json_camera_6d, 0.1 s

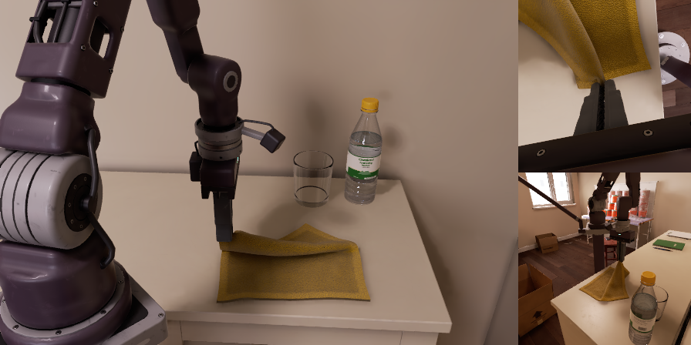R -55 94 794, 0 87 50, -4 50 -87, 4. Camera 1359, 0 -87 -50
{"arm": {"position": [-0.055, 0.094, 0.794], "rotation": [0.999, 0.014, -0.033, -0.036, 0.496, -0.867], "gripper": 0.004}}

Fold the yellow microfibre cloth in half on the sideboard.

{"arm": {"position": [-0.056, 0.098, 0.792], "rotation": [0.999, 0.016, -0.032, -0.035, 0.493, -0.869], "gripper": 0.006}}
